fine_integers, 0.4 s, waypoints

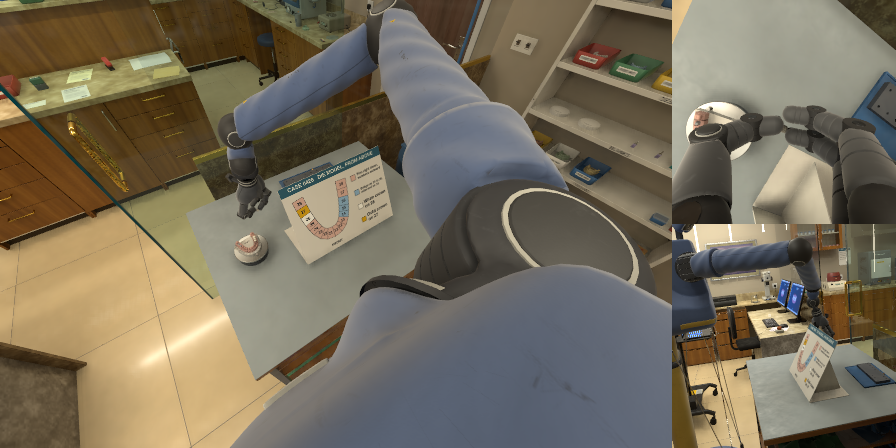R 773 -294 1001, 24 -3 -97, 28 -96 10, 0, tips 0 -12 159, 15 8 160, -15 13 161. Base. Head -45 52. Camera 111 -61 1725, 43 -43 -79, -71 -71 0
77258,-29397,100073,30248,4464,3600,0,0,-1214,15889,1517,763,15954,-1517,1250,16073,0,0,0,-7866,9064

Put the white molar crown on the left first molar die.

72802,-19825,100178,29684,8047,4585,16,0,-959,15676,1517,752,15960,-1517,867,15879,-1,0,1,-7860,9061
